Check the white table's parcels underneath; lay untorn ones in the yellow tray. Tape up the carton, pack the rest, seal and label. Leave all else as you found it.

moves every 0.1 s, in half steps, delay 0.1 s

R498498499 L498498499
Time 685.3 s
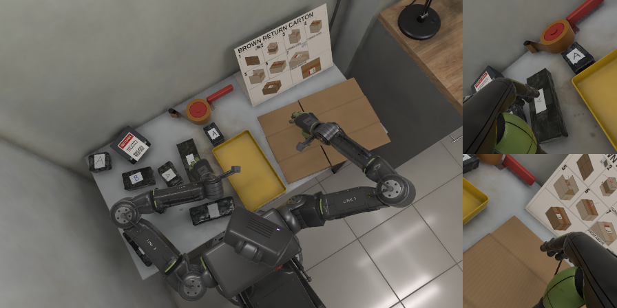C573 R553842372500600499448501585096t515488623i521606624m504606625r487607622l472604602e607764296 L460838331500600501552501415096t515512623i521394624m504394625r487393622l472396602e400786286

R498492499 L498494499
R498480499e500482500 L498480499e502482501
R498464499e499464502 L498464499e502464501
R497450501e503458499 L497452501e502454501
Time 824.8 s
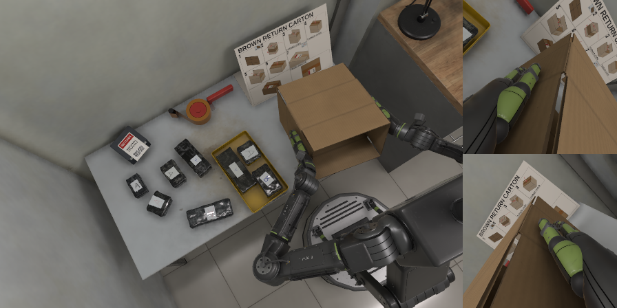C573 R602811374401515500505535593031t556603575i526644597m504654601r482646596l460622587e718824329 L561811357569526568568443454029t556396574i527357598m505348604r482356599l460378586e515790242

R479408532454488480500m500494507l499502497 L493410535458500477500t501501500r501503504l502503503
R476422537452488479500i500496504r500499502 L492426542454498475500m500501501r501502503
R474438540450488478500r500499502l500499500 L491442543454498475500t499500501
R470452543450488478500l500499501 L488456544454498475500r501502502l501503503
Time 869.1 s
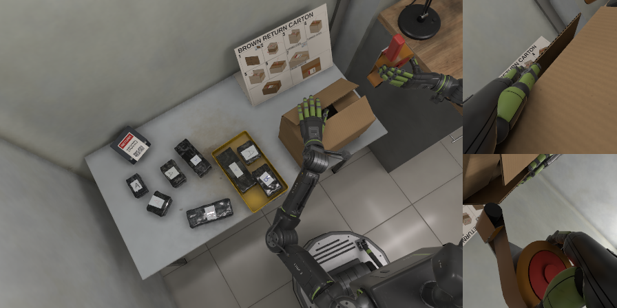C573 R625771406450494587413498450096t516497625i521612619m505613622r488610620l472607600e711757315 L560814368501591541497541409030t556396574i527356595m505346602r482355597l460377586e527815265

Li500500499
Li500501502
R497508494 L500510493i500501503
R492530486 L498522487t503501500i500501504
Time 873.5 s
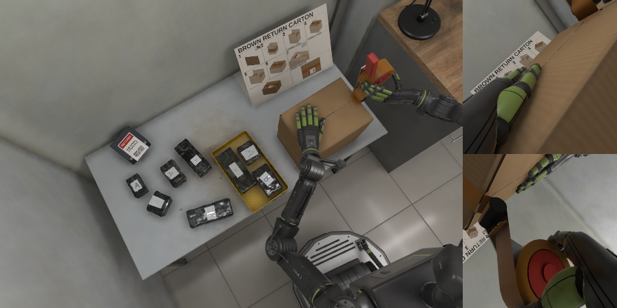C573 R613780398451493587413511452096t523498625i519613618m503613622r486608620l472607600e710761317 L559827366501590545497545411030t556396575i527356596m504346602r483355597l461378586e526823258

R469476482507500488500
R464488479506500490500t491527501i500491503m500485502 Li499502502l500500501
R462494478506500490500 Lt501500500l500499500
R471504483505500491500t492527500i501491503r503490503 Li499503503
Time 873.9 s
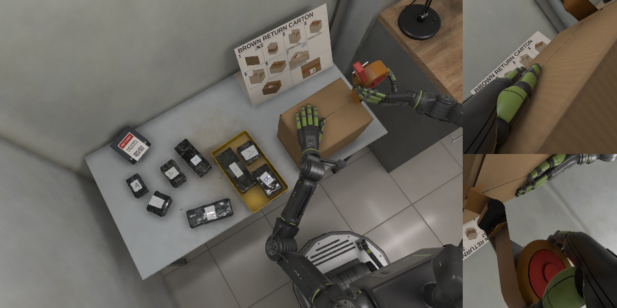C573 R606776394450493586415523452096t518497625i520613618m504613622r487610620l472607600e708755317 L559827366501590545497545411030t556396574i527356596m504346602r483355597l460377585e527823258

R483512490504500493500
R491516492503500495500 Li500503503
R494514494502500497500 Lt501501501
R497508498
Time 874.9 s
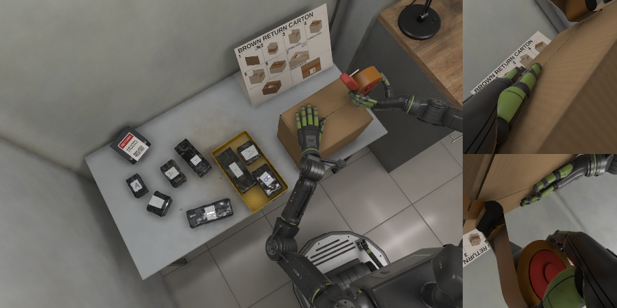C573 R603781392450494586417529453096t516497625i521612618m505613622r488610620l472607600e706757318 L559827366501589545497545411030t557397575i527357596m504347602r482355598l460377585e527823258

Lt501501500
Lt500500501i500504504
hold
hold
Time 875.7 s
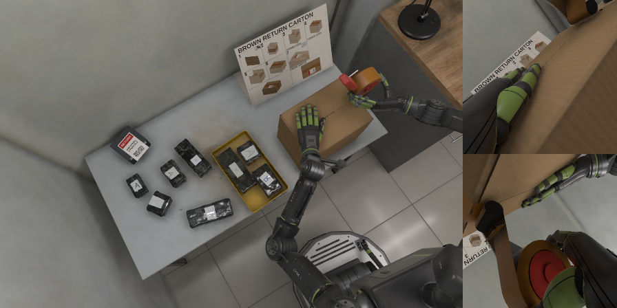C573 R603782392450494586417529453096t516497625i521612618m505613622r488610620l472607600e706758319 L559827366501589545497545411030t555396574i527356597m504347602r482355598l460377585e527823258

R499496497 Lt499499500m501507507
hold
hold
R498502499 Lt500501500
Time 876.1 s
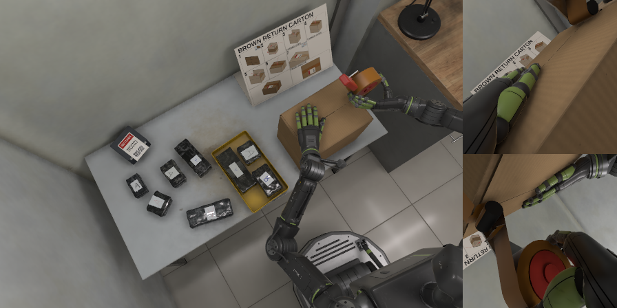C573 R603782392450494586417529453096t516497625i521612618m505613622r488610620l472607600e706758319 L559827366501589545497545411029t555396574i527356597m504347602r482355597l460377585e527823258

R498506499 Lt501501500
R499504497 Li501504503
Lt500500501
Rt498527501 Lt501500501
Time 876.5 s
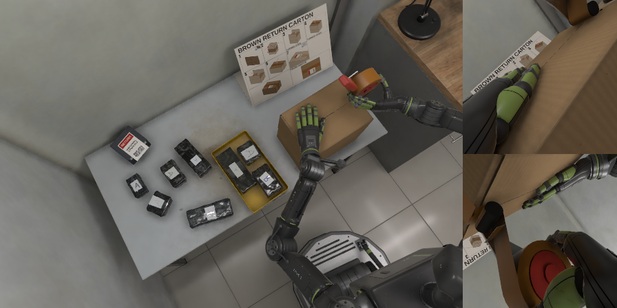C573 R603783392449494586416529453096t514497624i521612619m504613622r488610620l472607600e706759319 L559827366501589545497545411030t555396574i527356596m505347602r482355597l460377585e527823258

Li500504504r500503504
hold
R497506498501502498500
R491510495 Li500504505m501507508r500503503
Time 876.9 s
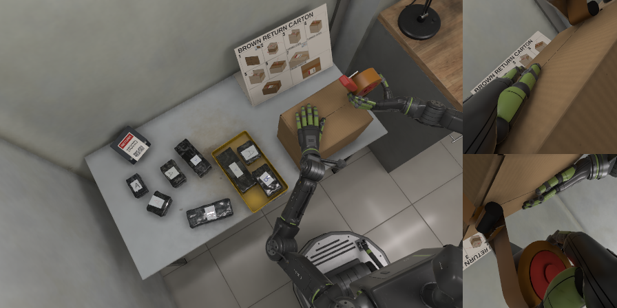C573 R603783392450494586416529453096t514497624i521612619m504613622r487610620l472607600e706759319 L559827366501590545497545411030t556396574i527357596m504347602r482355598l460377585e527823258

R481512489501500498500t500527502r502490503 Lr500502502
R469510482502500497500
R463508480502500497500t504529502m499486502 Lr500503503
R463506480502500497500t506529502i499494502m499487502 Li500504504
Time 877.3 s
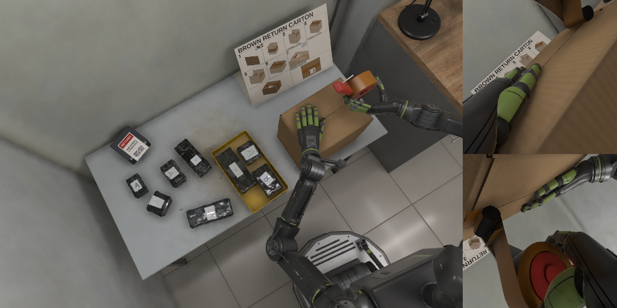C573 R598784389450493586417532454096t510496624i521611619m504612622r487610620l472607600e705763320 L559827366501590545497545411030t556396575i527356596m504346602r482355597l460377585e527823258

R464506479
R465506477499500497500t507529502r501490503 L498514496
R474506485499500497500 L499494495i500504505r500503504
R485506491 L500476488m501507507
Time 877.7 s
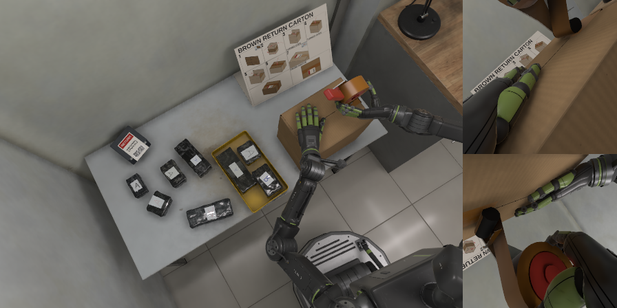C573 R591784385450493586417534455096t512496624i521611619m503612622r487610620l472607600e702768322 L559826366501590544497544410030t556396575i527357597m505347602r482355597l460377585e527823258

L507470457i499503504
Rt507529502i499494502r502491502 L518474427501500503500i500499499m500505504r500499498
L544488438517498510500i500497496m499497497r500497497
L572500468535496516500m499494494
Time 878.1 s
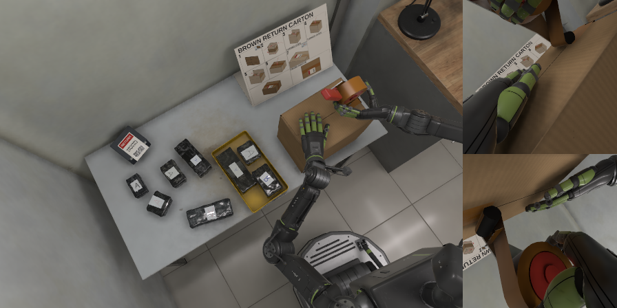C573 R590784385450493586418535455096t513496624i520611619m503612622r487609620l472607600e702769323 L562821356499590544496544410024t556396575i527360600m505354609r482357600l460377585e524824256

Rr501490503 L592506494548494521500i500498497m499493493
L599508505553494524500e579560484
L590516509550496522500e577550483
Rr502491503 L572524508540498519500
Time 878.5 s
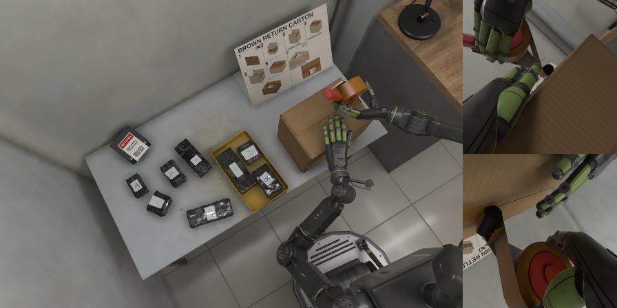C573 R590784385450493586418534455096t515496624i520611619m502612622r486609620l472607600e702769323 L581822356484568572491571430029t556396575i527357597m504347602r482355598l460377585e537836252

L541540506522500510500
Rr502493502 L512554503508500502500
L497552501
L495540501
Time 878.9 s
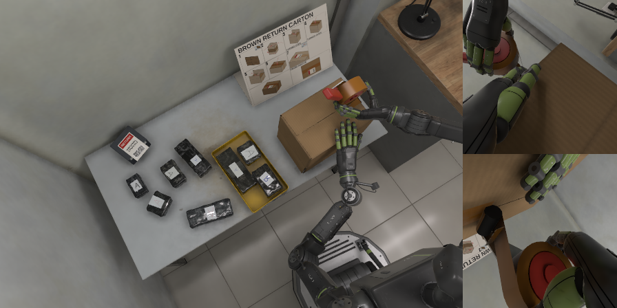C573 R590784385450493586418534455096t515496624i520611619m502612622r486609620l472607600e702769323 L588831358479556580486580441030t556396575i527357597m504347602r482355598l460376584e547843247

L495534501i500501501r500503503l501503503
Li500501502r501503503l501503503
Li501501502r501502502
Rt503529501r502492502 Li501501502r501500499l501502502
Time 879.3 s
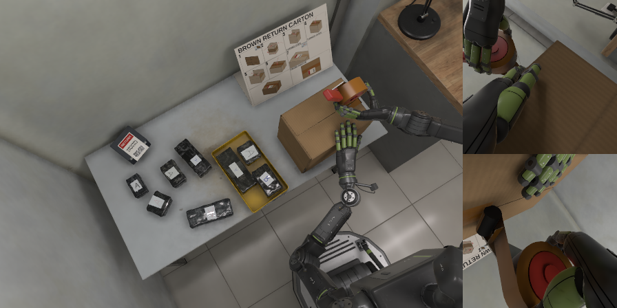C573 R590784384450493586418535455096t515496625i520611619m503612622r486609620l472607600e702769323 L588832358479555581485580442031t556396575i526354593m504346601r482355598l460376584e548844246

R496508500
R487508495498500499500 L494524503l501503504
R477506488m501487501r502490503e490508506 L494522503i502504506m501502502r501501501l501504505
R464506483499500497500e477514512 Li502505506
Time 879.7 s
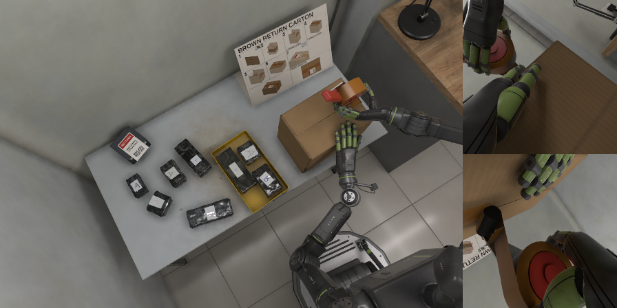C573 R589784383450493586418535455096t515497624i520611619m503612622r486610620l472607600e701770323 L588833358479555581486580442032t556396575i526353592m504346601r482355597l460376583e548844245

R453506477502500497500e470522515 L494522503i502507508m501502502r500500501l501502503
R451508473502500497500e471524513 Li502508510l501502503
R449508472500500496500e466520515 Lm501501501r500501501e496502500
R447508471501500494500 Li502507508m501501501r500501501
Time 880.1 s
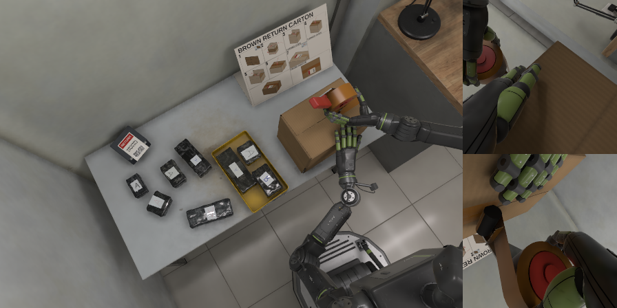C573 R580784378450492586419539457096t514496624i520611619m503612622r486609620l472607600e696773326 L588832358479554581486581442031t556396575i526354593m504348603r483355597l460376584e548844246

R444508469501500494500 Li502506508m500499500
R442510468501500494500t502529502r502492502 Li502507508m499499499
R442508468501500494500e453506512 Li502507508m499499499
R444508469501500494500e452502511 Li502509510m499499499l500502503
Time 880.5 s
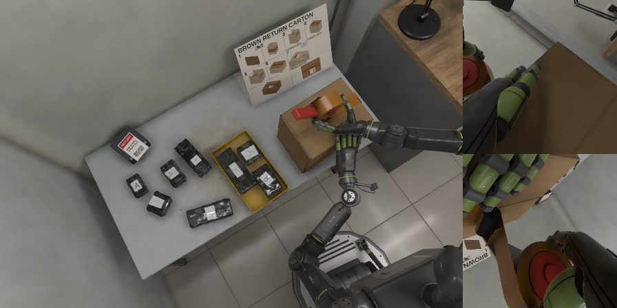C573 R569784372450493586421545458096t513496624i521611619m503612622r487610620l472607600e686775329 L588832358479554581486581443031t556396575i526354594m505347602r483356598l460377585e548844246

R444508469500500496500t505529502i498494502r501489503e448504509 Lm499500500
R441508470500500496500e442506508 Li502508509m500501500
R443508471501500494500e443506506 Li502508508m500499499
R451508473502500497500e454502503 Lm501500500l502504505
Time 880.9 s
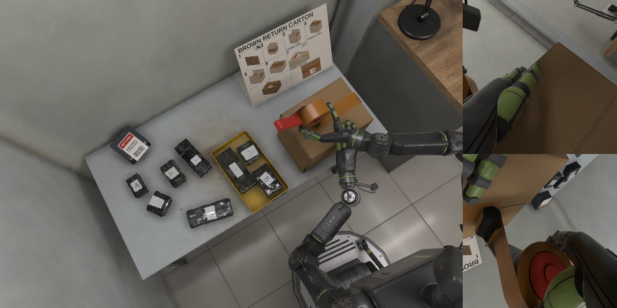C573 R557784365450493586423550459096t513496624i520611619m503612622r487610620l472607600e675774331 L588832358479554581486581443030t556396575i526356596m504347602r483356598l459375583e548844246

R461508479501500498500 Ll502505505
R478508490
Rt506529502 Li503507508l501503503
Ll500502502
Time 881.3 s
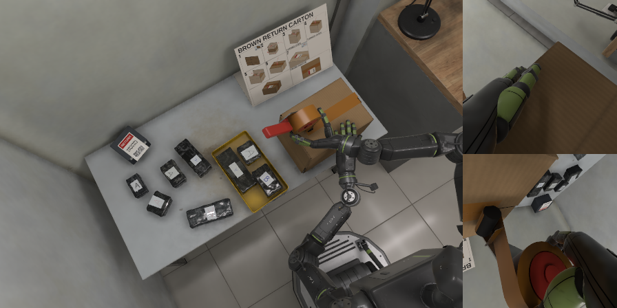C573 R551784361450493586425553461096t513496624i520611619m503612622r487610620l472607600e667773331 L588832358479554581486581442030t556396575i526356596m505347602r483356598l461379587e548844246

Ll500502503
R494508499 Ll500502502
R483508493498500499500 Ll501501502
R471510485499500497500 Ll501501501
R459510478502500497500
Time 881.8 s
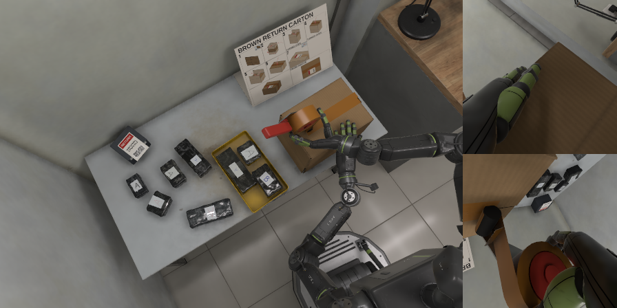C573 R550784361450493586425554461096t514496624i520611619m503612622r487609620l472607600e665773331 L588832358479554581486581443030t556396575i527355596m505347602r483356598l460378586e548844246

R451510473503500495500t507529502r501490503e449496496 L495524501i502509509
R449512472501500494500
R451510473501502494500 Li502510510
R458510477500500496500
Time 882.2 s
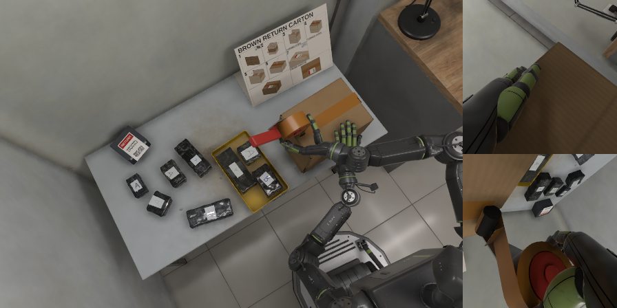C573 R541785355450493586428559463096t514496624i520611619m503612622r487609620l472607600e655771330 L588832358480554581486581443030t556396575i527356596m505347602r483356598l461378586e548844246

R463510480500500496500
R468504483501500498500e466496491 Ll500501502
R472498484504500498500t497527501i499492503m501486502r502492502
R479498485505500496500t493526501r502493502 Ll499501502
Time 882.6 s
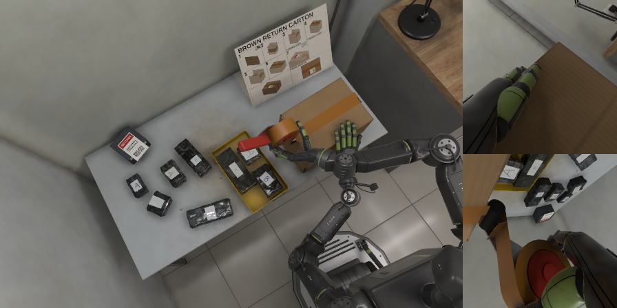C573 R532787351450494586431563464096t523498625i520613618m503613622r486609620l472607600e646770328 L588832358480554581486581443030t556396575i527357597m505347602r483356598l461377585e548844246

R482508487504500493500
R488514493505500491500t491526501i500491504m502485502r502491503 Ll500501502
R491518495506500490500 Ll500502503
R502516501505500491500t492525500 L495526501i502507508l500503504
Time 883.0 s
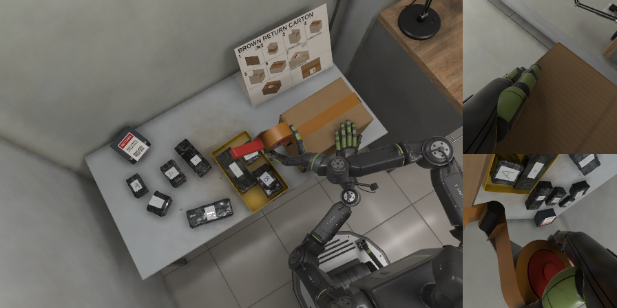C573 R528789348450494586435568467096t520499625i520614618m503614622r486610620l472607600e640769326 L588832358479554581486581442029t556396575i527358598m505347602r483356598l459375583e548844246

R510510506503500495500
R515508509502502497500 Li502507508
R513506505 Ll501504504
R508502502501500498500 L495526501
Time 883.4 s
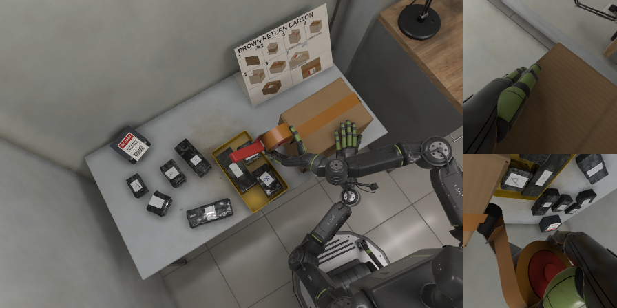C573 R530792349450494586438573470096t517498625i521613619m504613622r487611620l472607600e640770326 L588832358479554581486581443030t556396575i527356596m505347602r483356598l459375583e548844246

Rt494526501i500491503r502489503 Li501509509
Ll501502502
Ll501503502
R502498504 Li501509509
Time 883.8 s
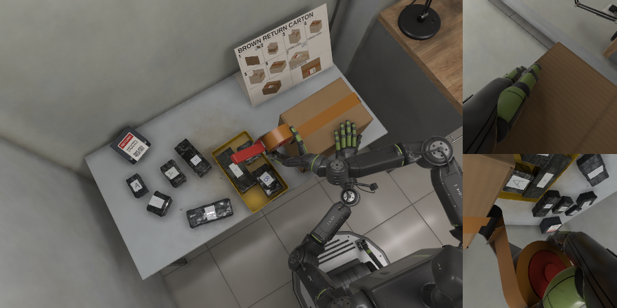C573 R530793349449494586439573469096t516498625i521613619m503613622r487611620l472607600e641770326 L588832358480554581486581443030t556396575i527356596m505347602r483356598l461378586e548844246

R501506503502502497500e490492497 Ll500503503
R497514501504502493500 Lm499500500r500499500l500501501
R494522499506502490500 Li501509510l499500501
R495530497506502490500 Li501510510
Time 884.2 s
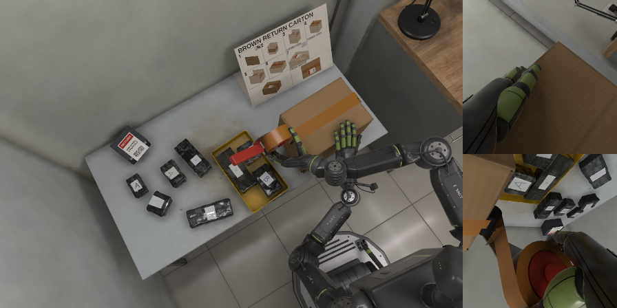C573 R529795349449494586441575471096t515498625i521613619m503613622r487611620l472607600e640769326 L588832358479554581486581442030t556396575i527357596m504347602r483354597l461380587e548844246

R497534498505502491500 Li501509510r499500499
R498534499505502491500 Lr499500500
R498532499504500493500
R494530499504500493500 Lr500502502l500501501
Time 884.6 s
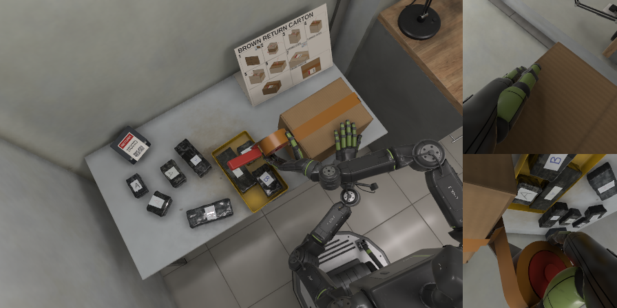C573 R528803348449494586446580474096t515498625i521613619m503613622r487611620l472607600e636772325 L588832358479554581486581443030t556396575i527356596m504347602r482353595l460379587e548844246

R480516491e470502487 Lr501503503l500500501
R466500480502502497500
R461490475e461504479 Li502510510l501500500
R467488478e468520483 Li502510510l501500501
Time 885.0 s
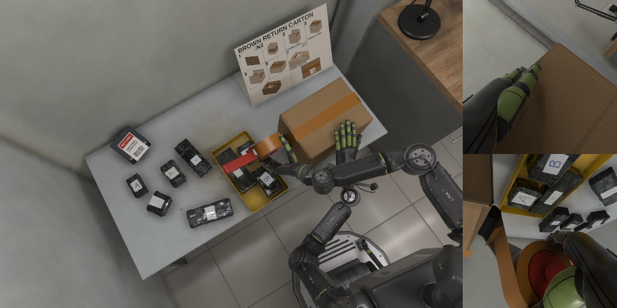C573 R522805345450494586448582476096t515498625i521612619m504613622r488611620l472607600e630773322 L588832358479554581486581443030t556396575i526356597m504347602r482356598l460377585e548844246

R482492487 Lr500499499
R495494497
Ll500502503
hold
Ll500503504
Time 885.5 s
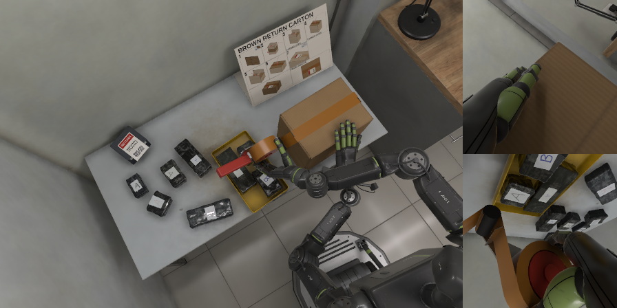C573 R519805343450494586448582476096t514498625i521612619m504613622r488611620l472607600e626776320 L588832358479554581486581443030t556396575i527357597m504347602r482355597l460375583e548844246

Ll501504504
R503498502 Ll501504505
Rt497526501i498492503
Ll500502502
Li501509509l500502502
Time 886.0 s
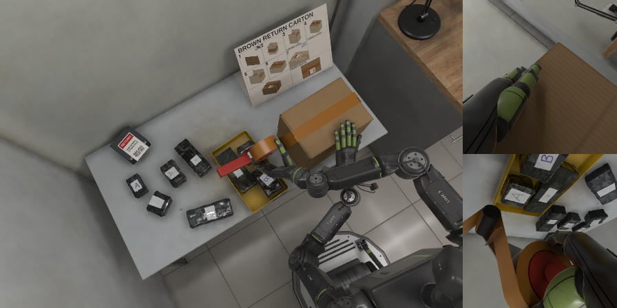C573 R519805343450494586448582476096t514498625i521612619m504613622r488611620l472607600e626776320 L588832358479554581486581443030t556396575i527357597m504347602r482355597l460377585e548844246

hold
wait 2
Re497482498
Re499464497 Li502508509
R500486500t498525501 L496520500
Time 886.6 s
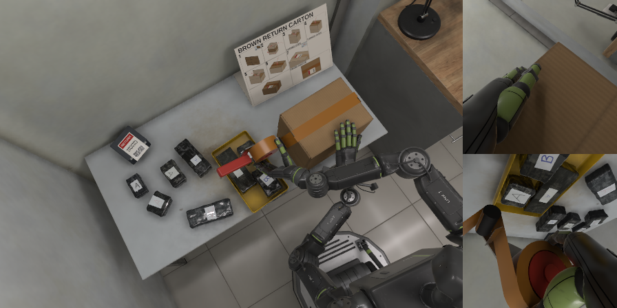C573 R519805343450494586448582476096t515498625i521613619m504613622r488611620l472607600e626774320 L588832358479554581486581443030t556396575i527357597m504347602r482355597l460377585e548844246

R503466499 L496516500
R504438500499500502500e511486504 L496506500
R505400503499500506500e511476504 L497494498i501509509
R510378503495500509500e517454503 L497484498
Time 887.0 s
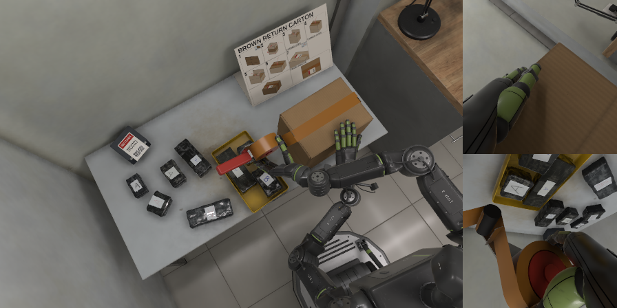C573 R519796343450494586448582475096t515498625i521613619m504613622r488611620l472607600e627769320 L588831358480555581486580442030t556396575i528357598m504347602r482355597l460378586e548844246

R514368504492498514500e520444502 L499474497i500508507l500499499
R524382510492498518500e534456509 L500466496i499505505
R547406523490498522500e555476521 L503464495i499495496
R573434538487498525500e585496534 L502466492i499492492
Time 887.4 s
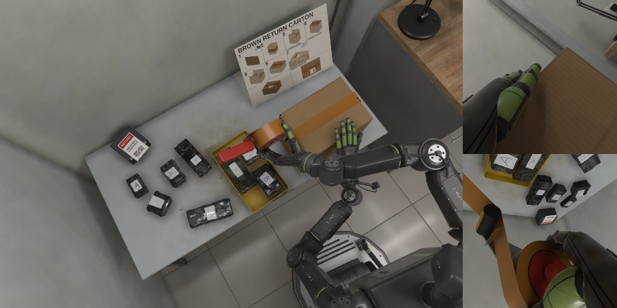C573 R523770346449494586440574470096t515498625i521613619m504613622r487611620l472607600e632759321 L587826357479556580486580441025t556396575i528366606m504347602r482355597l460378586e547842248

R596464554486498527500e607520540 L501472487i499494494
R609482562486498527500e622536537 L494476478i499496495
R616490564485500526500e624540527 L489482468
R614488563484500528500e622538514 L484488460
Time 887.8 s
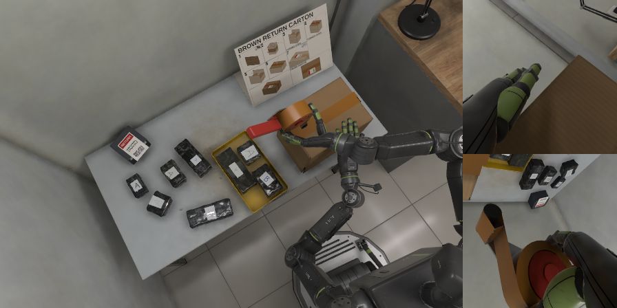C573 R544763358449494586428557462096t516498625i521613619m504613622r487611620l472607600e654761329 L587821354479556580486580441029t556396575i527358598m504347602r482355597l460378586e545841249

R611490561485498529500e622538502 L481490458
R611490561486498527500 L476486465498500499500
R609490562486498527500 L468484479494502499500
R606488560486498527500e592516478 L464484490492502498500
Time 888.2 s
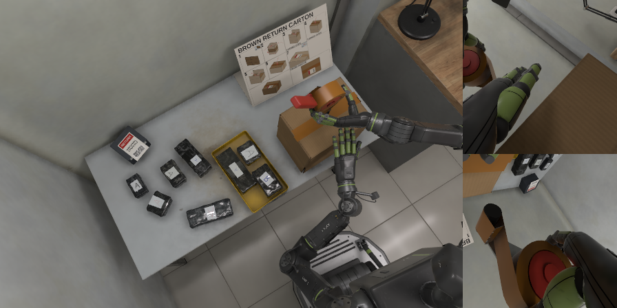C573 R569761372450494586419537455096t516498625i521613619m504613622r488611620l472607600e681769330 L582818346479557580486579440030t556396575i526357597m504347602r482355597l460378586e540842244

R594490553487498522500e581502473 L463484496491502495500
R582490546490498522500e564498475 L466484499491502495500
R564496533492500530500e550512478 L461484500490502497500
R547498519493500543500e537536485 L458480501491504495500
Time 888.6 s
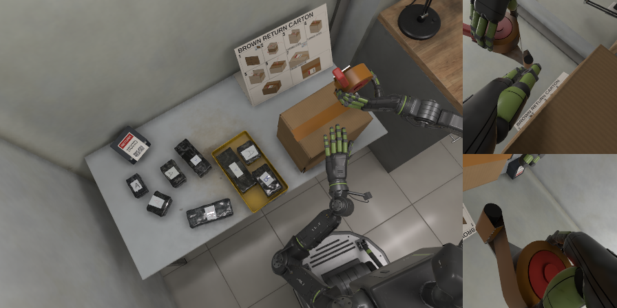C573 R589760384450492586414516451096t516497625i521613619m504613622r488610620l472607600e699771324 L575815346483563576487575435030t556396575i526357597m504347602r482355597l460378586e532839244

R520510502495498544500e522528490 L461484500491504495500e475484499
R501508491498500543500e506508497 L466486499493502496500e469478501
R490510485498502543500e496516502 L469488498493502496500
R487512483496504546500 L464490497491502495500
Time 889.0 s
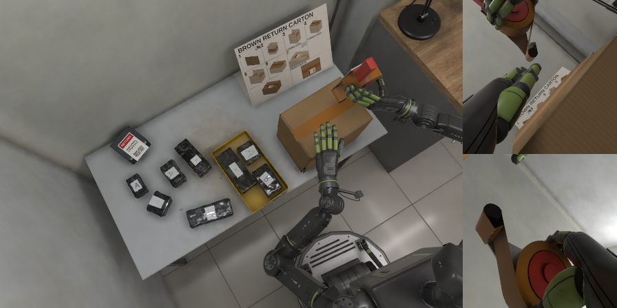C573 R593762385454480587414486451096t516497625i521612619m504613622r488610620l472607600e704775322 L567813346486568572488571431030t556396575i526357597m504347602r482355597l460378586e525834244

R483512478492504556500 L459494499489502496500
R484512479491506562500 L453498500489504496500
R484512479488508563500e444560516 L453498500490504494500
R485510477485510561500 L453498500490504494500
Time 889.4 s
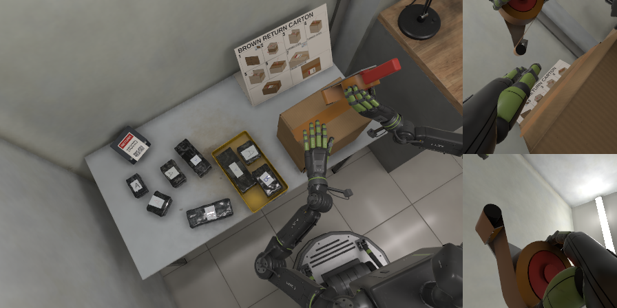C573 R590765381469470590426449457096t516497625i521612619m504612622r487610620l472607600e698786324 L558812346491574567489566425030t556396575i526357597m504347602r482355597l460378586e517828243

R485506477480510558500t495526501r501491502 L454498499489504496500
R486504480473512554500 L453500498489502496500
R486504480465512551500 L454502499490502494500
R487504478461512547500e424538499 L456508500490504494500
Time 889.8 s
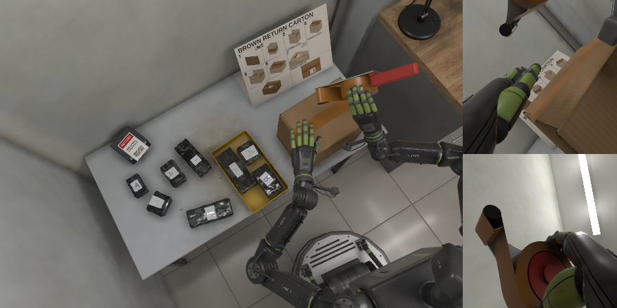C573 R588768378489479597452416476096t515496624i521611619m504612622r487609620l472607600e684799326 L548813346495580560490560420030t556396575i526357597m504347602r482355597l460378586e510822240

R487502478457512542500e425530497 L458512501490504494500
R488500481453512540500e421524495 L458516501490502494500
R488502481451512536500e421518493 L458516501489502496500
R490500482448512530500e421508493 L458514501490504497500
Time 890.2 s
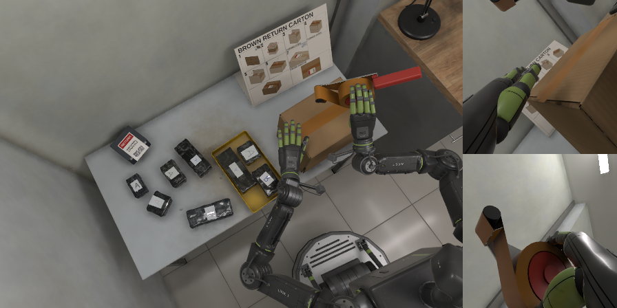C573 R586771374500512599481402512096t515496624i521611619m504612622r487609620l472607600e668807325 L538817347501584553490553416030t556396575i526357597m504347602r482355597l460378586e504817237

R490500482445512526500e422502491 L461516500491504495500
R490500485454508519500e438488496 L468514500491502495500
R494498487465506512500e458480501 L477506500495502497500
R500498493480504507500 L488502500497502498500
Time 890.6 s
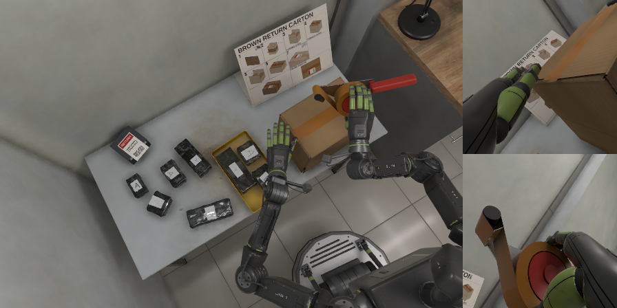C573 R583774371502548588500412548096t515496624i520611619m504612622r487609620l472607600e652807323 L530820347505588548490548413030t556396575i526357597m504347602r482355597l460378586e501813234

hold
R504494498501500498500t497528502i500494502m502487502r501491503
hold
hold
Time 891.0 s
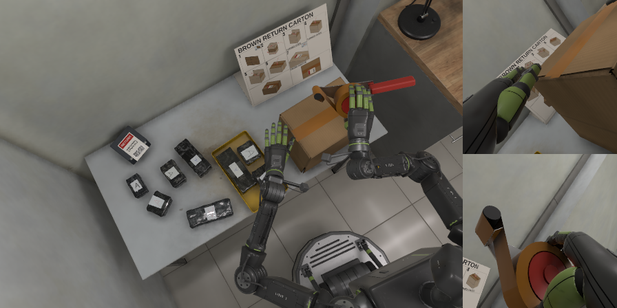C573 R583774370503553585501415553096t515495624i521611619m504612622r487609620l472607600e649806323 L529821347506588547490547412030t556396575i526357597m504347602r482355597l460378586e500812234

Rr501493502
L504498498
R504494498 L505500499
L506498501
L504498500
